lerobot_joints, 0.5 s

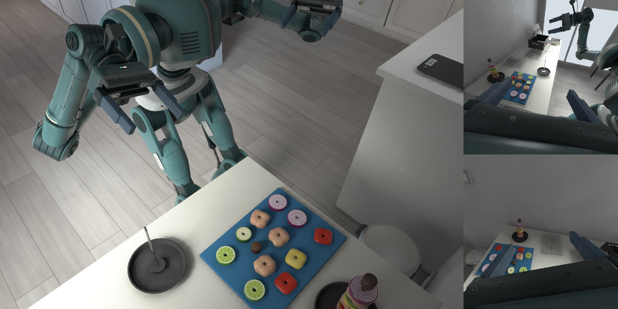R joints 21 63 34 132 -118 90 3, 419 -419 458, 93 -6 -36, 7 -93 35, 110. L joints 55 40 -16 116 -71 79 -24, 403 99 436, 11 -93 -36, -99 -7 -12, 110. Torso joints 416. Base. Camera 829 -682 853, -45 52 -72, 75 66 0
{"right_j1.pos": 20.6, "right_j2.pos": 62.7, "right_j3.pos": 33.9, "right_j4.pos": 131.6, "right_j5.pos": -118.2, "right_j6.pos": 90.4, "right_j7.pos": 2.7, "right_grip.pos": 100, "left_j1.pos": 55.0, "left_j2.pos": 39.6, "left_j3.pos": -15.8, "left_j4.pos": 116.2, "left_j5.pos": -71.2, "left_j6.pos": 79.5, "left_j7.pos": -24.3, "left_grip.pos": 100, "t1.pos": 416.2, "forward.pos": 0.0, "left.pos": 0.0, "turn_left.pos": 0.0}

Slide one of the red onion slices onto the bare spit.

{"right_j1.pos": 20.0, "right_j2.pos": 62.5, "right_j3.pos": 30.7, "right_j4.pos": 132.8, "right_j5.pos": -119.9, "right_j6.pos": 89.6, "right_j7.pos": 5.4, "right_grip.pos": 64, "left_j1.pos": 55.0, "left_j2.pos": 39.6, "left_j3.pos": -15.8, "left_j4.pos": 116.1, "left_j5.pos": -71.2, "left_j6.pos": 79.5, "left_j7.pos": -24.3, "left_grip.pos": 100, "t1.pos": 416.2, "forward.pos": 0.0, "left.pos": 0.0, "turn_left.pos": 0.0}
